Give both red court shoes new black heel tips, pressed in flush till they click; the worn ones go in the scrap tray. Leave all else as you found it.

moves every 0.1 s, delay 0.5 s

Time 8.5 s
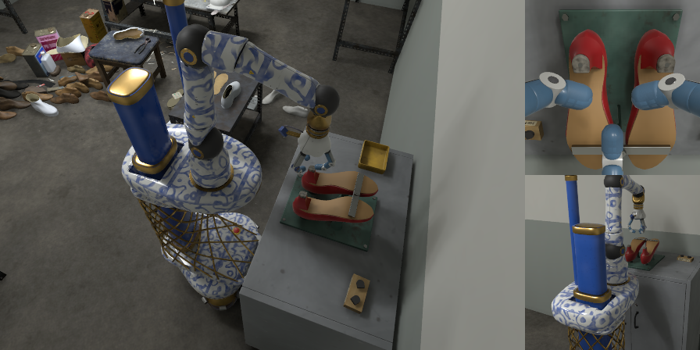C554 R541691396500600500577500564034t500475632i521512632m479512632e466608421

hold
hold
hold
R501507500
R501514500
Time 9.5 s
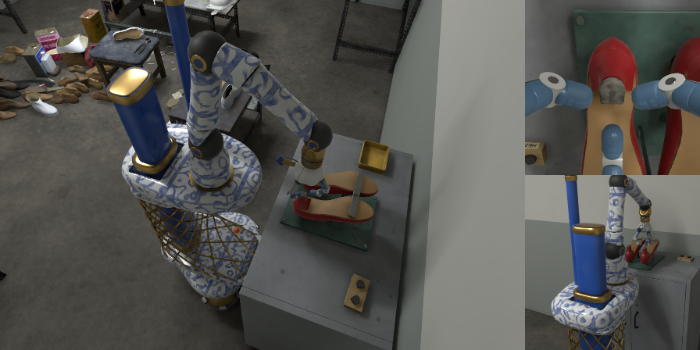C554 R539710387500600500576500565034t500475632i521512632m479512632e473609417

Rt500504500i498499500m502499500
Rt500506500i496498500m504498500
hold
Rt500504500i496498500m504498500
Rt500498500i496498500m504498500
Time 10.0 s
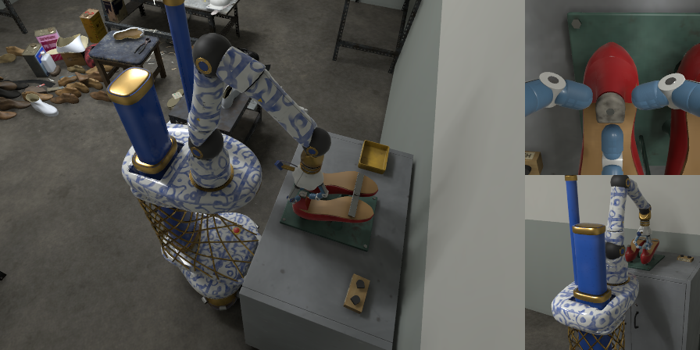C554 R539715387500600500576500565034t500475632i521512632m479512632e476610415

Ri496498500m504498500
Ri496498500m504498500
Rt500501500i500499500m500499500
Rt500507496i492495494m508495494
Rt500514492i484491487m516491487
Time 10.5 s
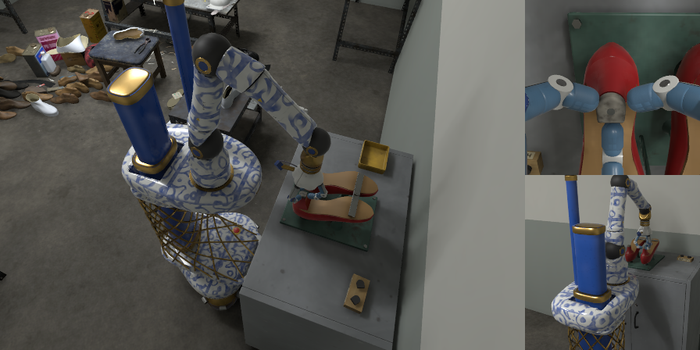C554 R539715387500600500576500565025t500480633i518510632m482510632e476610415

R500500499t500517489i478488481m521488481
Ri479488482
R500498500t500515490
R500497500
R500495500m520488482
R500492500
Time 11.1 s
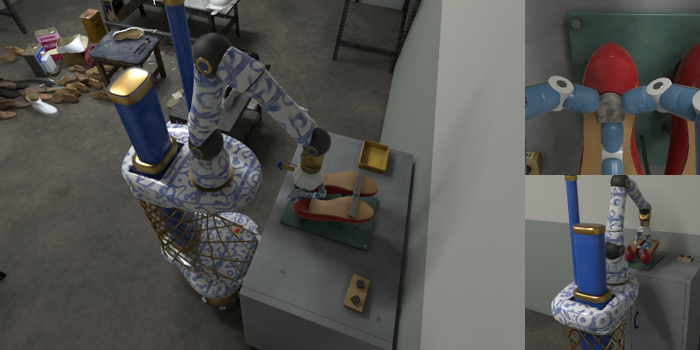C554 R539715388500600500576500565019t500480632i514508632m486508632e476610415

R500489499
R500486499
R500485500
R500487500
R500488500
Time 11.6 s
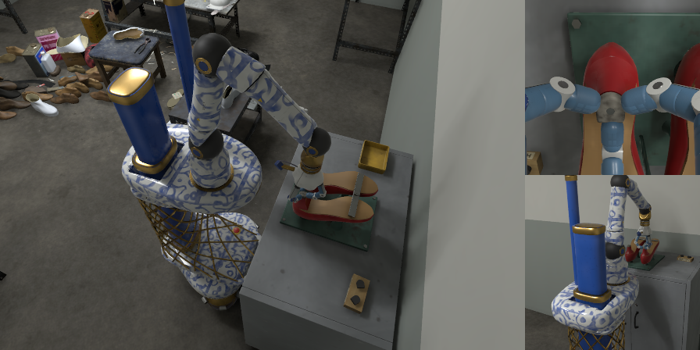C554 R539715387499600500576500565018t500481632i514508632m486508632e476610415

R500491500
hold
hold
hold
R509496508
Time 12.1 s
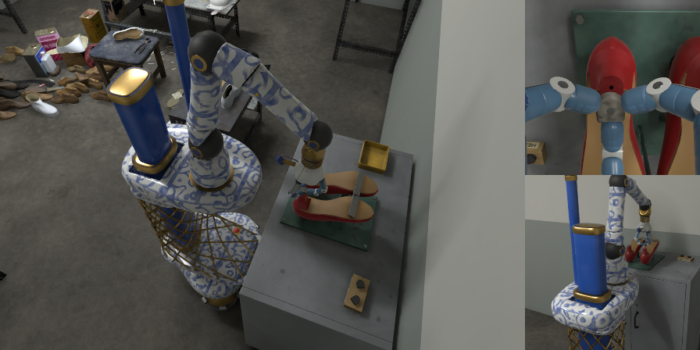C554 R539708387500600500576500565018t500481632i514508632m487508632e473609417

R519492518
R530492527
R536494533
R539495535500501500500i478488480m520489482
R540495536
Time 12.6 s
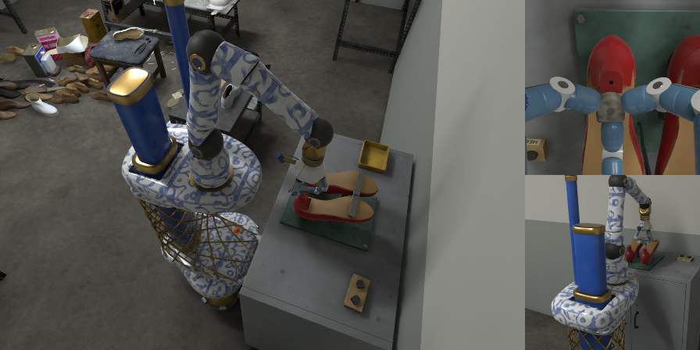C554 R540706388500600500576500565018t500481632i514508632m487508632e472609417

R540496537
R540497537
R541499537
R540501537
R539507536
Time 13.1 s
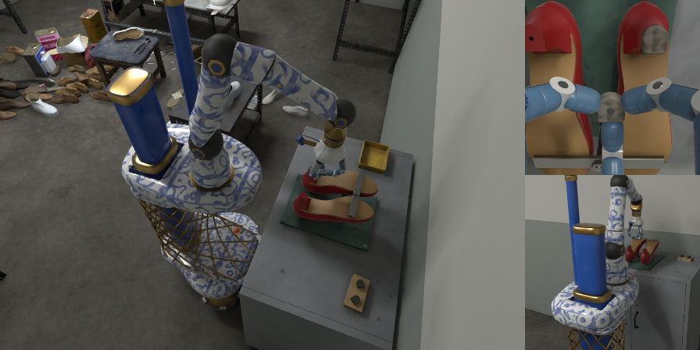C554 R557703403499600500577501564018t500481632i514508632m487508632e481611416

R538514534501501498500
R537522533
R535527532500501499500
R535529531
R534529530
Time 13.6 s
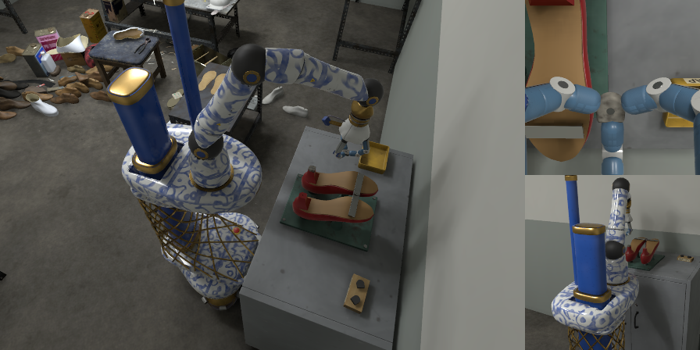C554 R575702421499600500577501564018t500481632i514508632m487508632e498617417

R533528529
R531527527
R526522523
R520517518
R512510510
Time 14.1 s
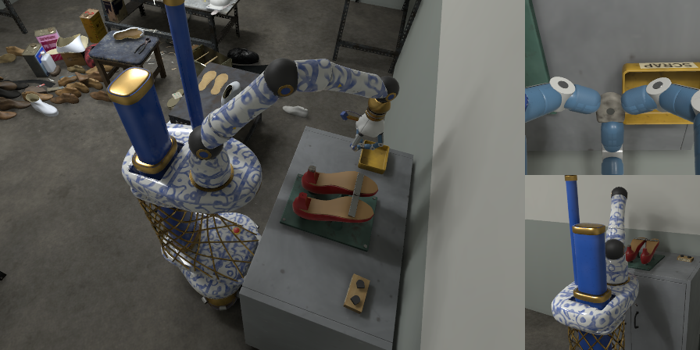C554 R596715440499600500578501563018t500481632i514508632m487508632e517630423

hold
hold
hold
hold
hold
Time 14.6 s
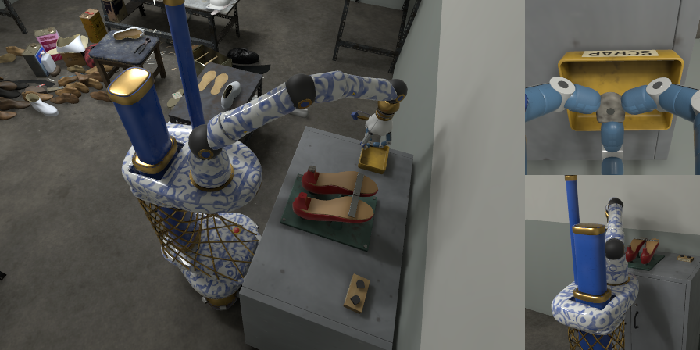C554 R609726453499600500578501563018t500481632i514508632m487508632e532647431

R500499499
hold
R500499499
hold
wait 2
R505510496
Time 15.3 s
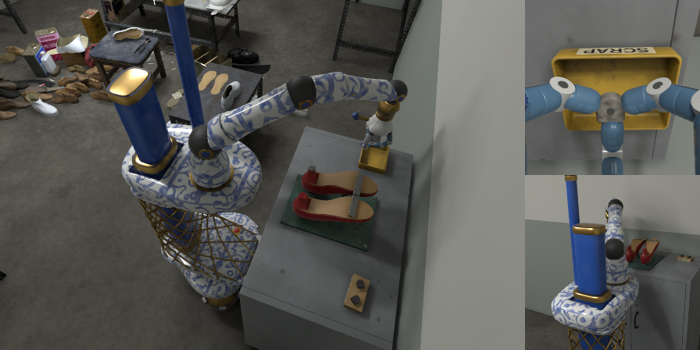C554 R610726453500600500578500563018t500481632i514508632m487508632e532648431

R509520493
R509528492
R507528495i478489479m520490483
R504524497
R501518499t500512493i482491485m516492488
R499510499t500504498i493496496m506497497
Rt500499500i500500501m500500501
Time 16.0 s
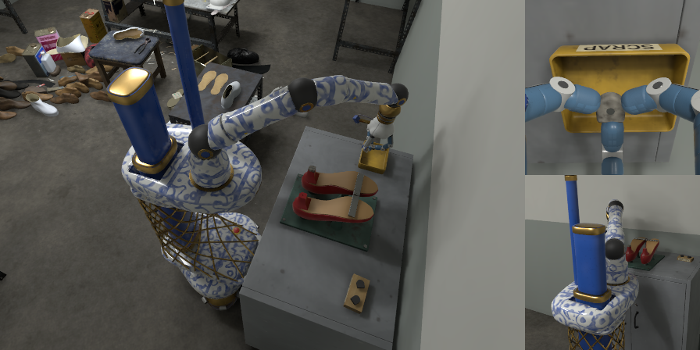C554 R611730451500600500578500563018t500481632i514508632m487508632e534652431

Rt500498500i501501500m499501500
Rt500498500i502501500m498501500
Rt500498499i502501499m498501499
Rt500496499i503502499m497502499
Rt500497500i503502500
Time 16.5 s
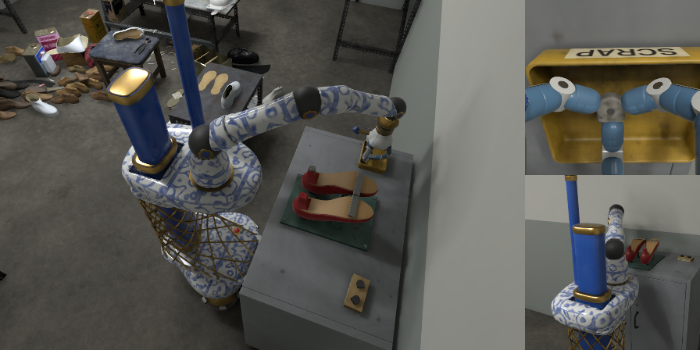C554 R613741450499600500578500563018t500481632i514508632m486508632e537657430

Rt500500501i503502500m497502500
Ri502501500
hold
hold
R500486500
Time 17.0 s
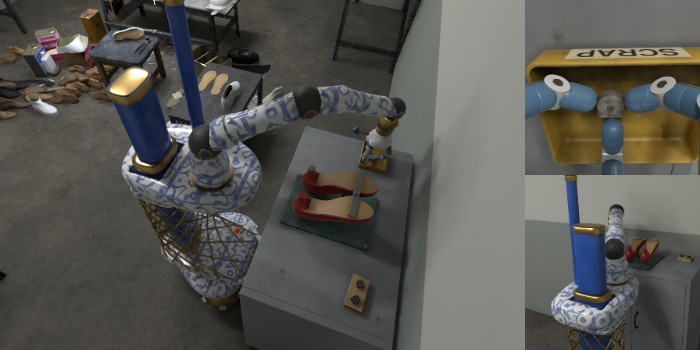C554 R613741450500600500578500563025t500477631i517510632m484509632e537657430

R499472497500501500500t500497500i502501500m497501500
R496463486500503500500
R493461473500504500500t500498500
R490461464500506500500
R489462460500507500500
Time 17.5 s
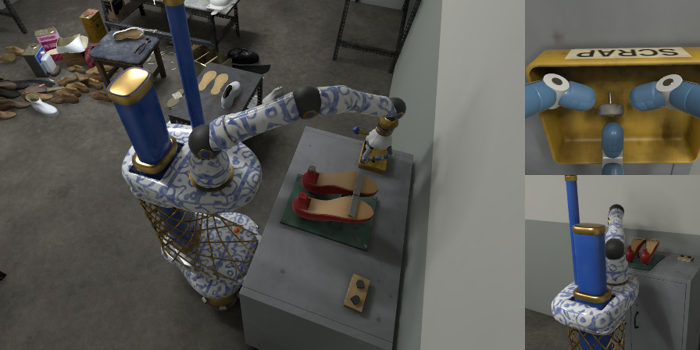C554 R613741450500600500578500563030t500477632i520512632m481511632e537657430

R488464458500509501500
R489465457500510501500
R488467456500512501500
R488472455500513501500
R486482451500513501500
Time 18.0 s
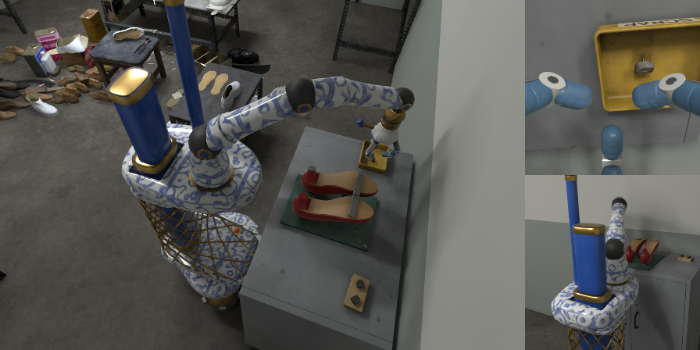C554 R610722438501600500582499557035t500475632i522513632m478512632e532646425

R486492448500514501500
R486498446499515500500
R486500447499515500500
R485500446500516500500
R485500446500516500500
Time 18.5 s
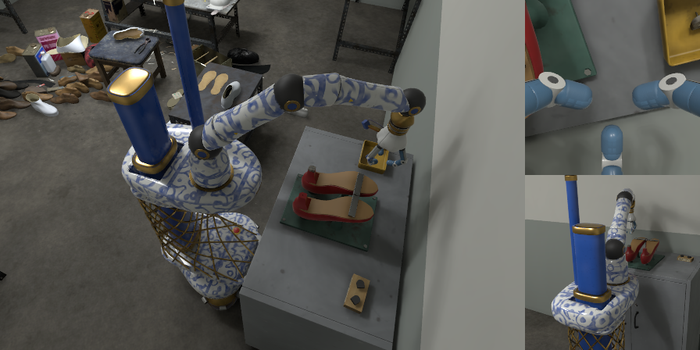C554 R604705415500600501592500540035t500475632i522513632m478512632e524636416

R485500446500516500500
R486500446500516501500
R486500446499516501500
R486500446499516500500
R485501446500516500500
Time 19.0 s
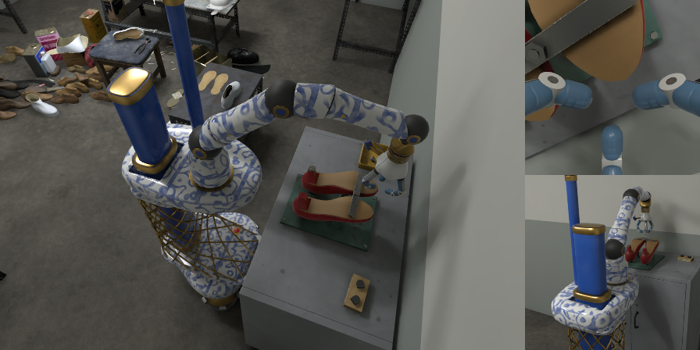C554 R597704387500600500599500513035t500475632i522513632m478512632e518633406

R485503446500515500500
R487514450499514500500
R489526456499513500500
R490536462499512500500
R491542467500511500500
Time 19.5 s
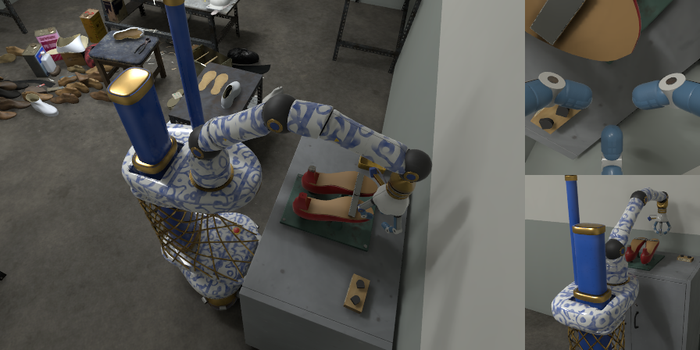C554 R590704359500600500599500484035t500475632i522513632m478512632e517636395

R492542472500509499500
R493539475499508499500
R495533481499506500500
R497526488499504500500
R499515494
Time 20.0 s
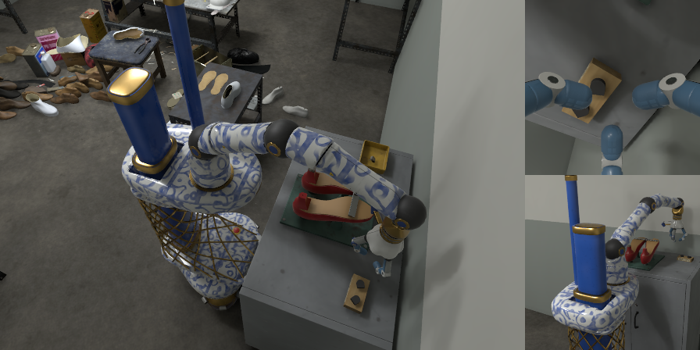C554 R584716335499600500592501461035t500475632i522513632m478512632e518645383

R499506498500501500500
R500500500
hold
hold
hold
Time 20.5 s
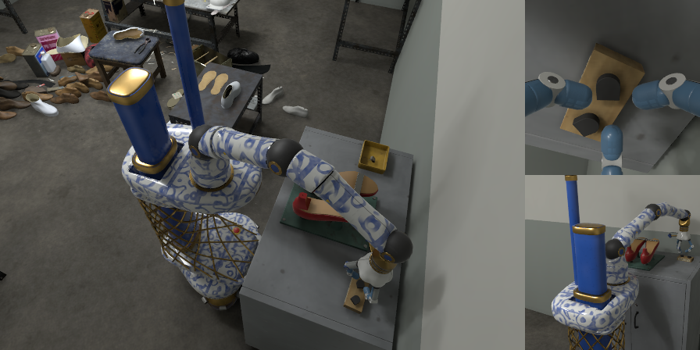C554 R581734325500600500587501451035t500475632i522513632m478512632e520654376

hold
R499500501
hold
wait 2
R500506500
R499513501
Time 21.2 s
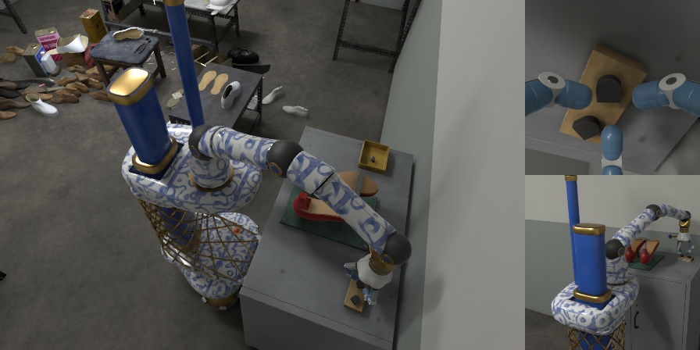C554 R581734325500600500587501450035t500475632i522513632m478512632e520655375

R499515501
R499511500
R500505500
hold
hold
Rt500504500i498499500m502499500
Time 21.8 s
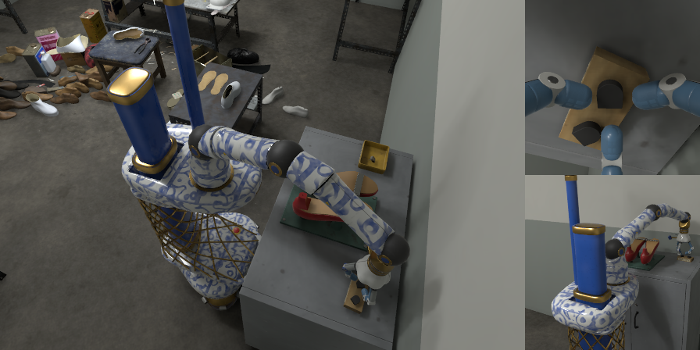C554 R581737325499600500587501450035t500475632i522513632m478512632e520655375

Rt500506500i496498500m504498500
hold
Rt500504500i496497500m504498500
Ri496497500m504498500
Rt500503500i496497500m504498500
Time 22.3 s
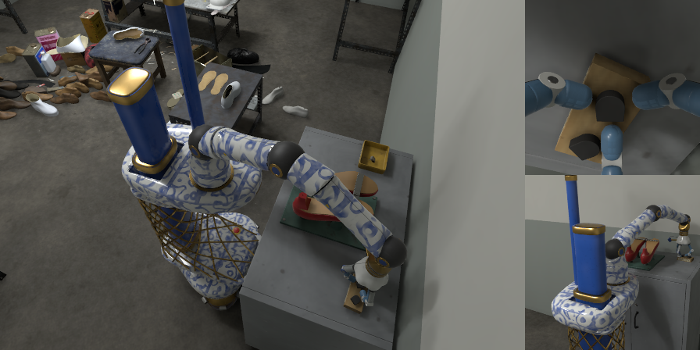C554 R581740325500600500587501450035t500475632i522513632m478512632e520656375

Rt500498500i496498500m504498500
Rt500500499i498499499m502499499
Rt500505497i493496495m506497496
Rt500509495i489494491m511494492
Ri489494492
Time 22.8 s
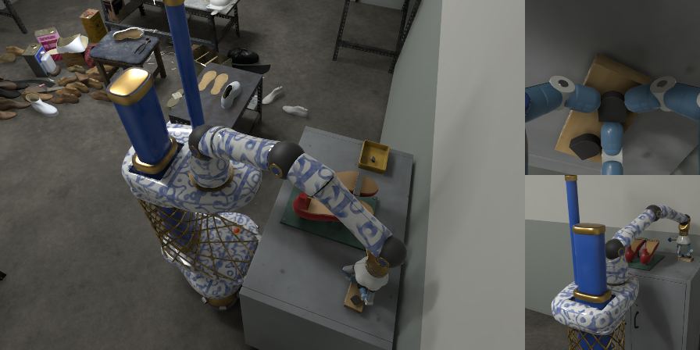C554 R581740325500600500587501450022t500481633i516509633m483509632e520656375

hold
Rt500505497i492496495m508496495
hold
hold
R500497500
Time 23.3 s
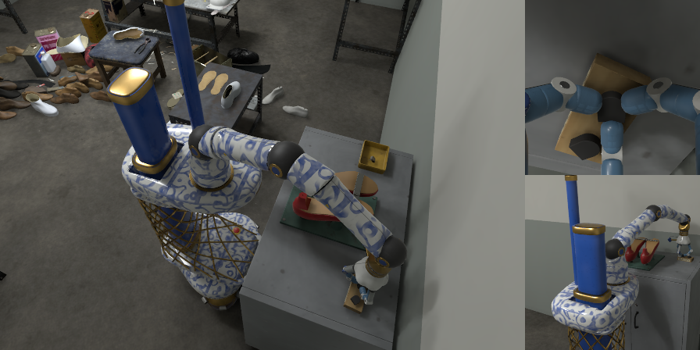C554 R581740325500600500587501450018t500482632i514508632m485508632e520656375

R500494500
R500490500
R499487500
R498480503500499500500
R495472507500497500500
R489466516500493500500
R483464525500489500500
R479463531500484500500t500506497i491496495
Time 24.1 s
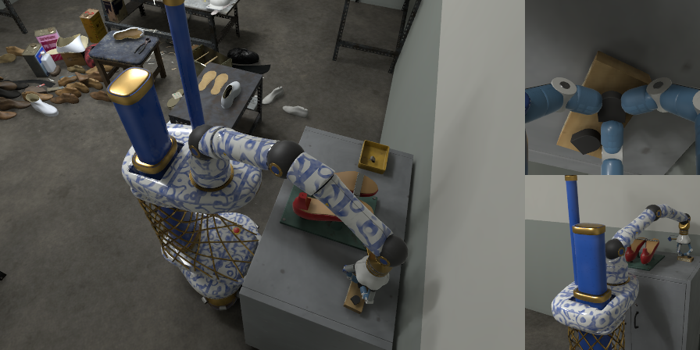C554 R581738325500600500587500450018t500483632i514508632m485508632e520655375

R478464533500480500500t500507496i489495493m510495493
R478464534501477501500t500508495i488494492m511494492
R478465534501475501500m512494492
R477470536501474501500
R474476538501473501500
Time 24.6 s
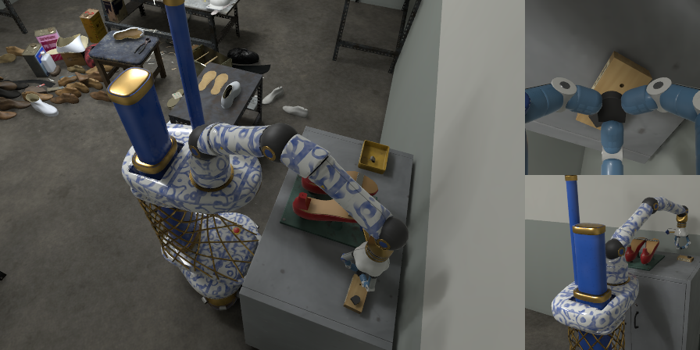C554 R576724331500600500591500459018t500483632i514508632m485508632e514642381

R472484541501472501500
R471492543501472501500
R470497545501473501500
R470500544501475501500
R471503542501478501500
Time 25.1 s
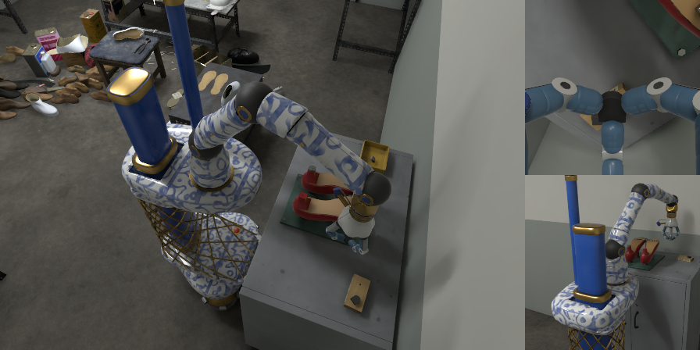C554 R565706349501600499600499498018t500483631i514508632m486509632e499623393

R474505540501481501500
R478506534501486501500
R482507527501490501500
R488507517501494501500
R493507510
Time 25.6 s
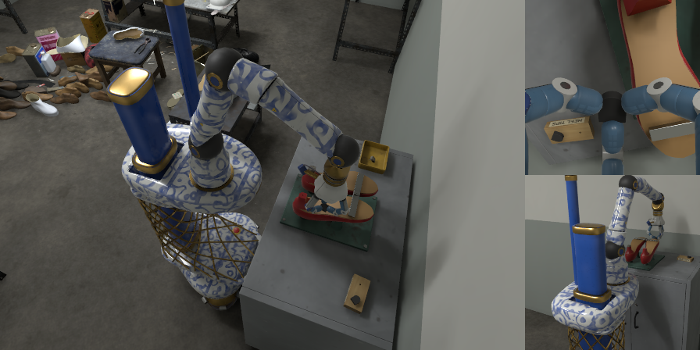C554 R550702371501600500589500545018t500483631i514508632m486509632e482612408

R498505504
R499503501500500500500
R500501500
hold
Ri487495492
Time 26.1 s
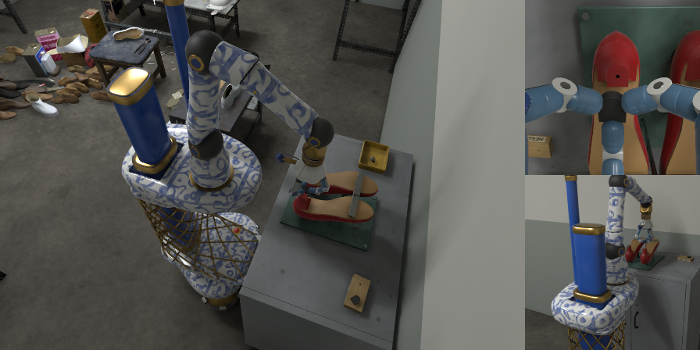C554 R539705386500600500577500564018t500483631i514508632m486509632e471609417

hold
Rt500506497i490496495m509495494
R500503500t500505497i491497495m508496495
R500506500
R500508500
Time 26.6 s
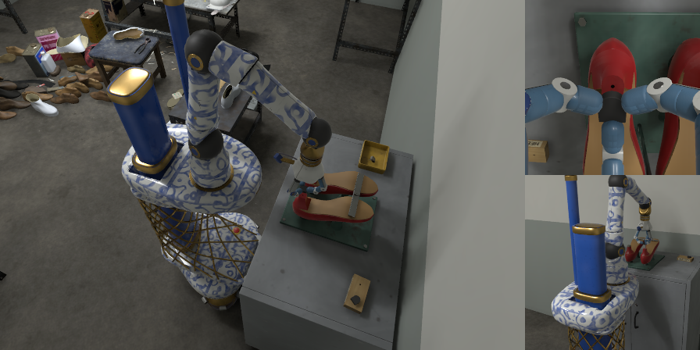C554 R538706387500600500576500564018t500483631i514508632m486509632e471609417

R500508500
R500506500
R501504499
R502503499
R502502499
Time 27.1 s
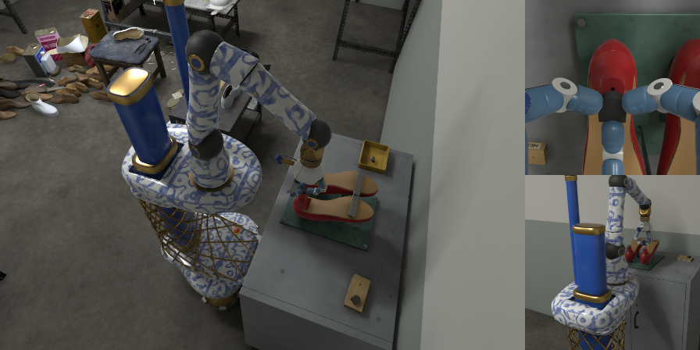C554 R538708387500600500576500564018t500483631i514509632m485509632e472609417

R501502500
R501502500
R500502500
R500503500t500506497i490496494m510495494
R499504500t500507496i489495493m511494492
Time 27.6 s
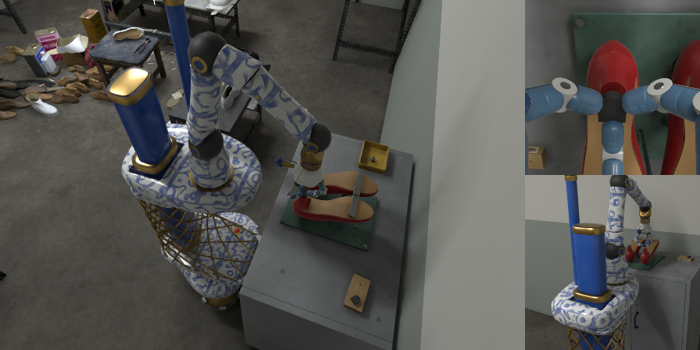C554 R539711387500600500576500564018t500483632i514509632m485509632e473609416

Rt500508495i488494492m512494491
R499504500
Rm512494492
Rt500507496
hold
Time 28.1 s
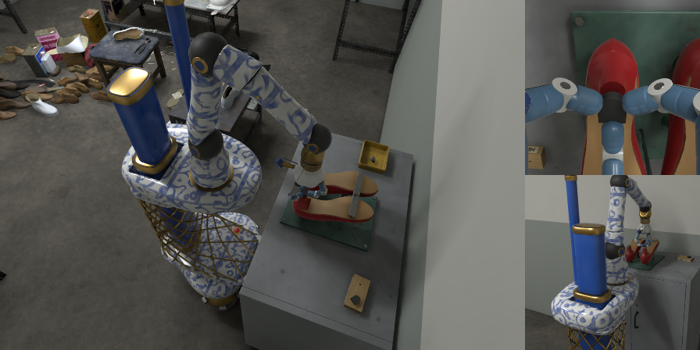C554 R539711387500600500576500564018t500483631i514509632m485509632e474609416

R500503500
R500500500
R500497500
R498495501
R496494501t500504498i491496496m509496496
R497496501m509496495
R499498500i491496495
hold
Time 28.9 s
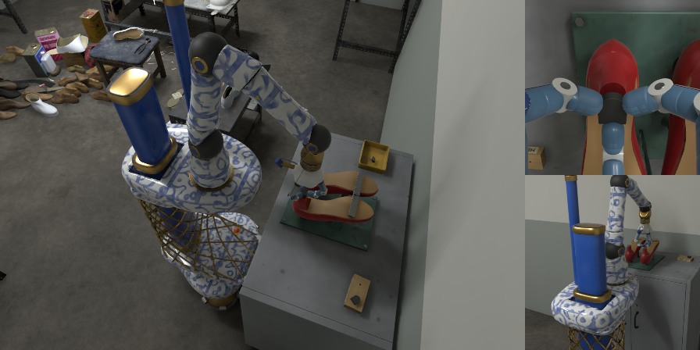C554 R539711387500600500576500564018t500483631i514509632m485509631e474609416

hold
R500501500
R501503500
R502503500
R502503499
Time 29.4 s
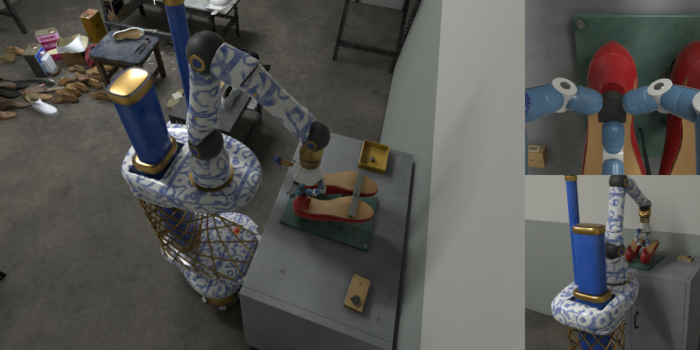C554 R538709387500600500576500564018t500483631i514509632m485509632e472609417

R501502499
R500502500
R500502500
R500503500
R500503500
R500503500
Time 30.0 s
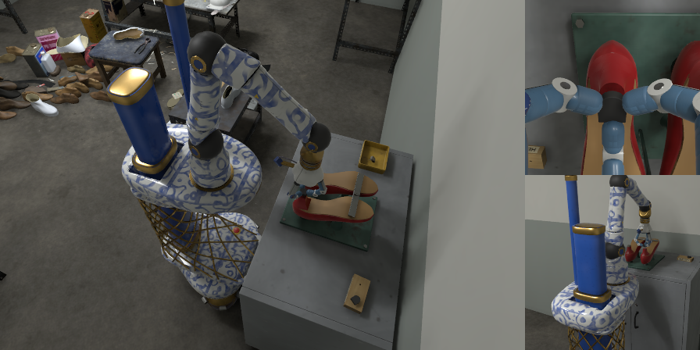C554 R539711387500600500576500564018t500483631i514509632m485509632e473609416

Rt500506497i490495493m510495494
R500502500t500507496i489494492m511495493
Rt500508496i488493492m512494492
hold
R500502500t500509494i485492489m515492490
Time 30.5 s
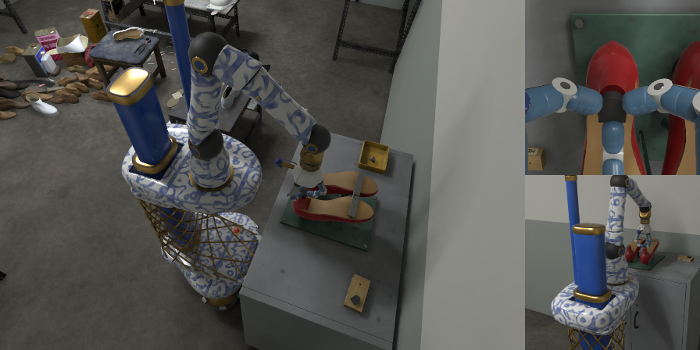C554 R539712387500600500576500564018t500483631i514509632m485509632e474609416

R500504500t500513491i481489484m519490485
R500507500i480489484
R500509500t500514491m520489484
R500510500
R500511500
R500512500
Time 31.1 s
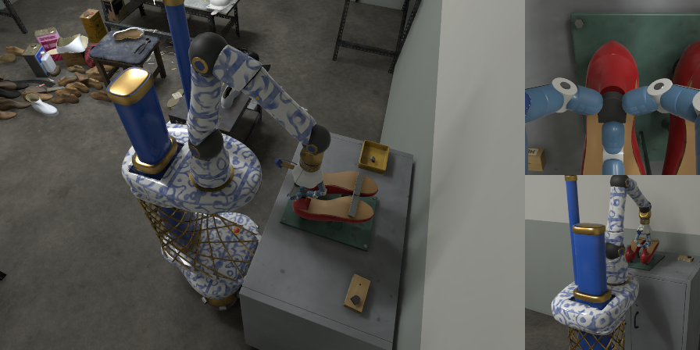C554 R539712387500600500576500564018t500483631i514509632m485509631e474609416

Ri481488484m519488485
R500509500
R500506500
R500503500
R500500500
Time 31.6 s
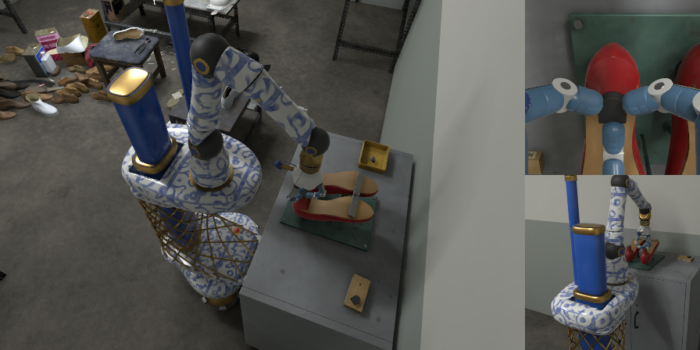C554 R539714387500600500576500565018t500483631i514509632m485509631e475610415

R500498500
R500498500
Rt500511493i484490487m515491488
hold
Rt500513492i482489485m517489486
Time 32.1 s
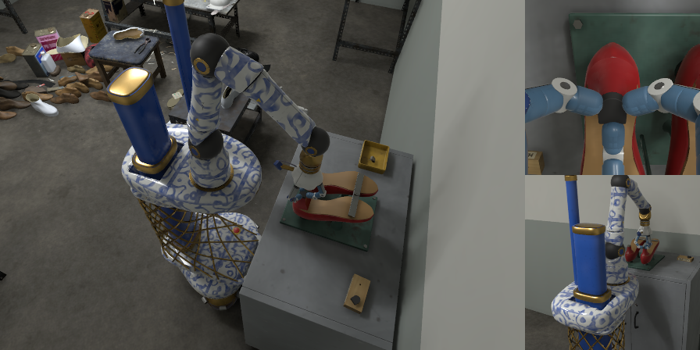C554 R539714387500600500576500564018t500483631i514509631m485509631e475610415

Rt500514490i480488483m519488484
R500501500
R500504500
R500507500
R500510500
R500512500
R499513500
R499513500
hold
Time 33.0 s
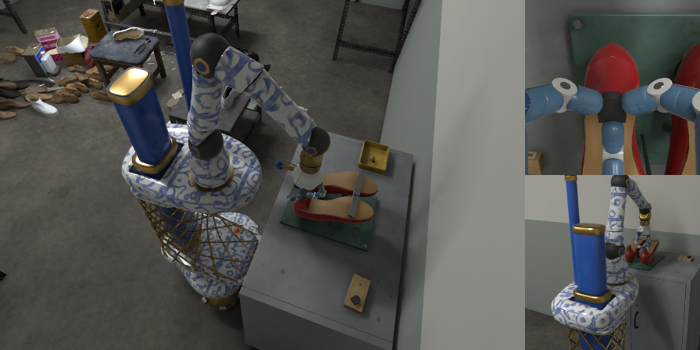C554 R539714387500600500576500564018t500483631i514509632m486509632e475610415

R500508500
R500503500
R500499500
R499497500
R499497500
